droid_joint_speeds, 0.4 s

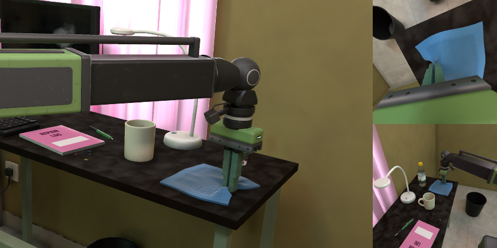R joints 27 235 0 -90 -20, 720 -346 15, 0 0 -100, 12 99 0, 5. Torso joints 471. Camera -153 -705 419, 84 47 -27, 50 -86 8

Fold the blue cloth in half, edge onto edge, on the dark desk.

[-0.18, -0.047, -0.51, 0.15, 0.18, 1.00, 0.001]
